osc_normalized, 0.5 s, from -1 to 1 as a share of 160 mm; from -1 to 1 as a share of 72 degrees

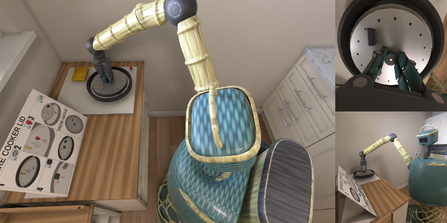R 774 -275 897, 0 -1 -100, -95 -31 0, 30. Base. Camera 117 228 1672, 24 -49 -84, -89 -46 1

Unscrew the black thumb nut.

[0.000, 0.000, 0.000, 0.005, 0.002, 0.816, 1.00, 0.000, 0.000, 0.000]
